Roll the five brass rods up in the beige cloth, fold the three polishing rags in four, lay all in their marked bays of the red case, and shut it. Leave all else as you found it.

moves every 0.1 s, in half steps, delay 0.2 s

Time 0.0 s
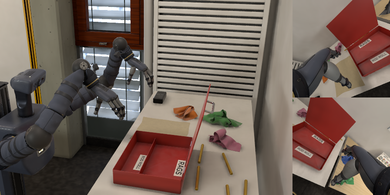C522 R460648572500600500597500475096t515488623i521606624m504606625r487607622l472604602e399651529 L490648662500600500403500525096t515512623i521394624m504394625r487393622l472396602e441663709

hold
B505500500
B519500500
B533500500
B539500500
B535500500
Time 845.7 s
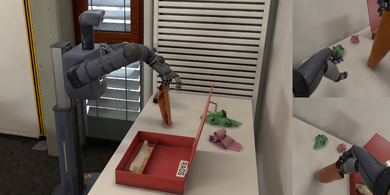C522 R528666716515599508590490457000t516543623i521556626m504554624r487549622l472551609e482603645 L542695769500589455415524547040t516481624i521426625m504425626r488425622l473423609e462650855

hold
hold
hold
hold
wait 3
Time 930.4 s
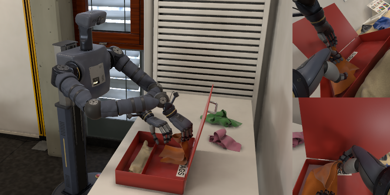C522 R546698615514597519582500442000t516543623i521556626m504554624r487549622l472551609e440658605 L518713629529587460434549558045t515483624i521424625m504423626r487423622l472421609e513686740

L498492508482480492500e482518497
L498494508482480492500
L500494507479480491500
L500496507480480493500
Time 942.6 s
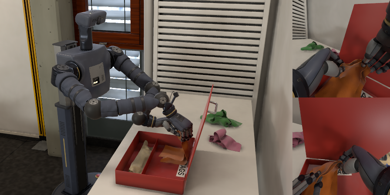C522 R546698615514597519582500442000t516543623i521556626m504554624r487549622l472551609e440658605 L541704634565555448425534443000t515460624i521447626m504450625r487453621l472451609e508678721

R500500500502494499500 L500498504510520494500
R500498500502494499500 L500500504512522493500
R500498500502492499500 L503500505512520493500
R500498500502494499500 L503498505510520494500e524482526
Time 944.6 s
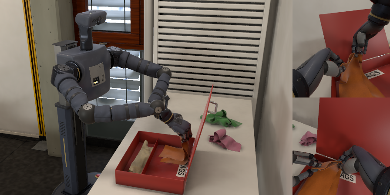C522 R544700617518594530595492469000t516543623i522556626m504554624r487549622l472551609e432663602 L541705638536567435422560519000t515460624i520446627m504450626r487453621l472451609e526663747

R474518508501484481500 L492508507506510499500
R474520508501482481500 L492508507505508497500
R474520508501488481500 L491508505505506497500
R474520508500498479500 L489508504505504497500
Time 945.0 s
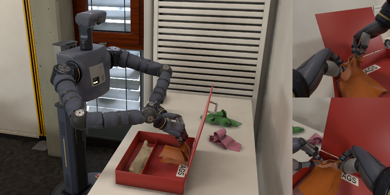C522 R539704618527591532596478481000t516543623i522556626m504553624r487549622l472551609e423669599 L540707639531570436425559528000t515460624i520446627m504450626r487453621l472451609e528660749

R473518509499504478500 L486508503504500495500
R472518507499508478500 L484510504503498494500
R472520507499508478500 L483508503503500494500
R473520509499508478500 L484508504504500495500
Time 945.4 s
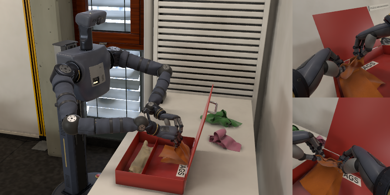C522 R534708620540586533592463484000t516543623i522556626m504553624r487549622l472551609e413675598 L538709640532571438427561532000t516460624i520446627m504450626r487453621l472451609e528661750

R474520510499508478500 L482510505504498495500
R472520511498508476500 L480510505503498494500e498502488
R473520509499508478500 L480508505501498495500
R478516506500506484500 L485506502502498496500
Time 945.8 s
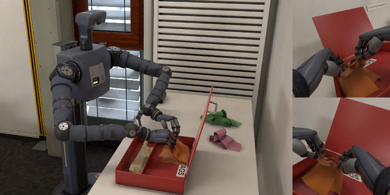C522 R529712621556578528583448479000t516543623i522556626m504553624r487549622l472551609e403685601 L534711641535572440429563533000t516460624i520446627m504450626r487453621l472451609e527663748

R488510502499504489500 L492506502
R497504502 L497504502
hold
hold
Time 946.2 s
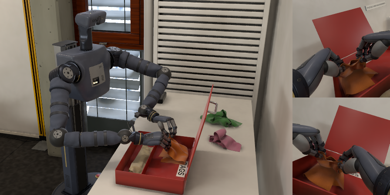C522 R524715623567570525574437476000t516543623i522556626m504553624r487549622l472551609e395696609 L531712642538572441431564533000t516460624i520446627m504450626r487453621l472451609e526663746

hold
R496504500 L498500501501500497500
R494506501501502497500 L494502501
R490508503 L489504501501500495500
R489508504500502496500 L488502502502498492500
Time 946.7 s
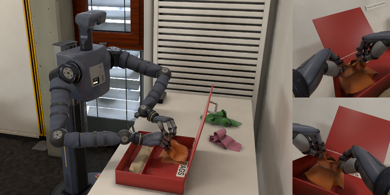C522 R524715623567570525574437476000t516543623i522556626m504553624r487549622l472551609e395697609 L530713642539571442432565534000t516460624i520446627m504450626r487453621l472451609e526664746

R490508503 L489502501
R492508502 L491502500502500496500
L497502502501500497500
hold
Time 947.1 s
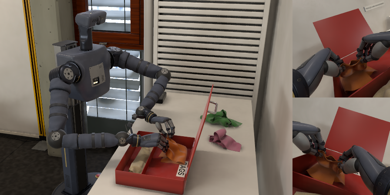C522 R522717623569568523572435475000t516543623i522556626m504553624r487549622l472551609e392700612 L528713643542570443434567534000t516460624i520446627m504450626r487453621l472451609e525665745

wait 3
Ll500499500
Rt501508497i499492497m501500500r500504500l499504500 Lt501489495i500510496m500501498r500495501l499495500
Rt500496500i499501499m500506501r500508500l499507500 Lt500501499i501496500m500492499r500489501l499489500
Rt499487502i499507500m500510501r500514501l500513500 Lt499509501i501490499m500487500r500486500l499481501
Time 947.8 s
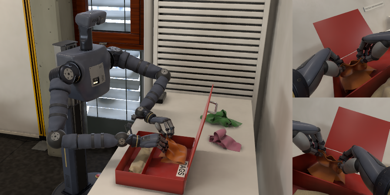C522 R522718623569568524572435475000t516543623i522556626m504553624r487549622l472551609e391700612 L528714643543570443435568534000t516460624i520446627m504450626r487453621l472451609e525665745

Rt499486502i500508500m500510501r500509500l501509500 Lt499511501i500488499m500486500r501491500l500487500
Rt500488501i500508500r500508500l500507500 Li500491499m500491500r500491499
Rt500495500i500503500m500502500l500505500 Li500497500m500497500l501498499
Rt500499500r500503500l500504500 Lt500501500r500496500
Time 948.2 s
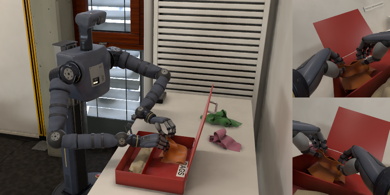C522 R522718623569568524572435475013t515534624i521561626m504562625r487561622l472562609e391700612 L528714643543570443435568534013t515467624i521439626m504439625r487441622l471435610e525665745

hold
hold
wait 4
R492500502 L490498503
R482498505 L481498506
